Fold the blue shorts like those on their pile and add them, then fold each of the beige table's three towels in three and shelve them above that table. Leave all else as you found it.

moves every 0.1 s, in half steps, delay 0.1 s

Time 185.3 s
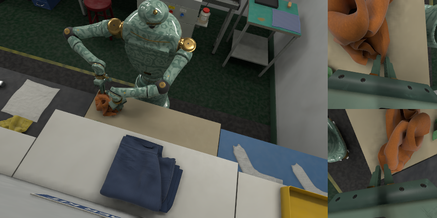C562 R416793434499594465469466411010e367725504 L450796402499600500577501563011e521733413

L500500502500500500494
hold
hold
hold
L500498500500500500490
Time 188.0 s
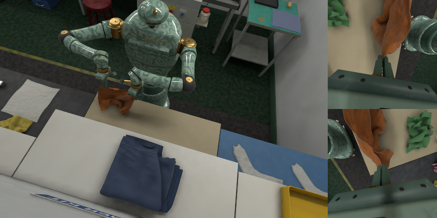C562 R429755422496597475471475407002e372711478 L481755403496599488543513589004e554703399

R533448485 L542448495499488502500
R531446486 L540448494499488502500
R530446488502498501500 L537446493496488501500
R528446487 L535444491494488501500
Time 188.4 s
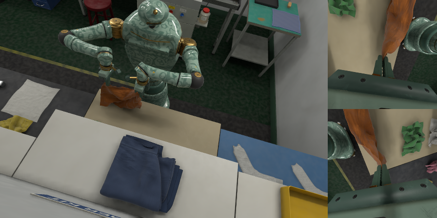C562 R436744419495597476473475407002e377702469 L490744402496599486535515593004e563695400

R526444487499500502500 L532444490494490501500
R522442490497500503500 L529442491493494504500e532472510
R522442490494500501500 L527440491493496504500
R522440490494500501500 L527440491492498502500
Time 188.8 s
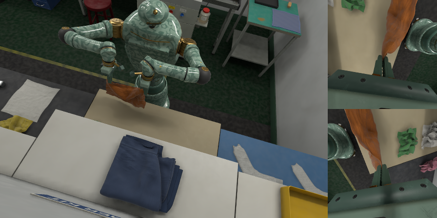C562 R441732416493597475474474407002e382692464 L497732400494598480529520594004e571687403

R520438491494500501500 L527440491490498502500
R518440491494500501500 L525440492490498502500
R518438491494500501500 L525438492490498502500
R518438491494500501500 L523438492492498502500
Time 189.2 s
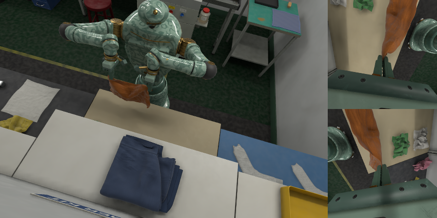C562 R446719414492595471474470408002e387683463 L503719398493596474527527592004e577680407

R517442494 L519442493492498502500
R513450495496498501500 L515450494492498502500
R509462496496500501500e514484497 L511462495494498501500
R506474499496500501500 L507472496496500501500
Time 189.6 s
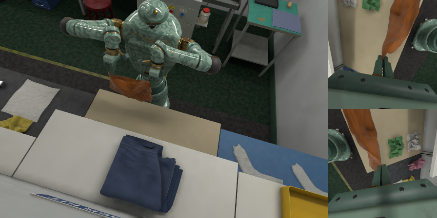C562 R449707412491594468475467409002e392675462 L506708396492595468526533591004e581674411

R502486500 L504486499
hold
L500500502498498500500
hold
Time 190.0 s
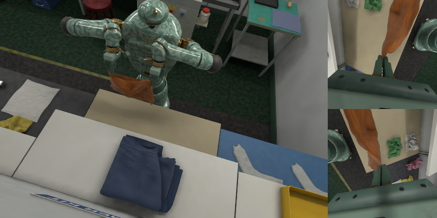C562 R449705412491594467475465410002e393674462 L507705396491594467526534591004e582672412

hold
hold
hold
hold
